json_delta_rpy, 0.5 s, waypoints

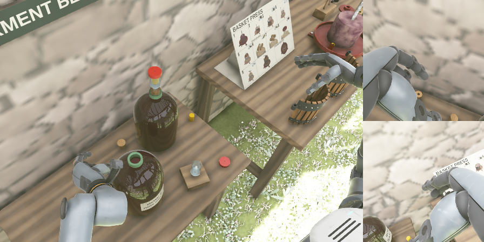R 468 -396 445, 43 71 -55, 88 -48 8, 96, tips 17 -13 122, 29 106 124, 6 107 125, -18 107 121. L 596 241 326, 52 -55 -65, -71 -71 3, 36, tips 17 -10 124, 27 -82 125, 6 -44 74, -13 -41 66. Camera 159 298 1104, 45 -35 -82, -55 -83 5

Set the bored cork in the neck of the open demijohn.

{"right": {"position": {"x": -0.2, "y": -0.1, "z": -0.2}}, "left": {"position": {"x": 100.0, "y": 53.5, "z": -166.5}, "rotation": {"roll": -1.2, "pitch": 4.2, "yaw": 6.3}, "grip": 0.45, "thumb": {"thumb_x": 0.0, "thumb_y": 4.9, "thumb_z": -0.8}, "index": {"index_x": 0.8, "index_y": -5.2, "index_z": -0.2}, "middle": {"middle_x": 0.0, "middle_y": -0.1, "middle_z": 1.1}, "ring": {"ring_x": 0.0, "ring_y": 0.4, "ring_z": 0.6}}}
